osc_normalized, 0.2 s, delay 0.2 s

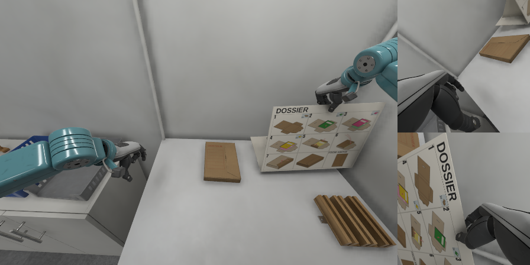R 604 -483 1157, 2 -52 -85, 94 29 -15, 0, tips 16 40 123, 20 52 125, 2 50 124. L 433 215 1021, 0 0 -100, -97 23 0, 47, tips 15 -4 124, 15 -89 124, 6 -43 74. Base. Camera 138 0 1421, 77 1 -64, 1 -100 0

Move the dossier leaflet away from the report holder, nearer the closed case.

[-0.011, 0.000, 0.092, 0.000, 0.000, 0.000, 1.00, 0.000, 0.000, 0.000, 0.000, 0.000, 0.000, 0.000, 0.000, 0.000, 0.000, 0.000, 0.000, 0.000, 0.000, 0.000, 0.03, 0.000, 0.000, 0.000, 0.000, 0.000, 0.000, 0.000, 0.000, 0.000, 0.000, 0.000, 0.000]
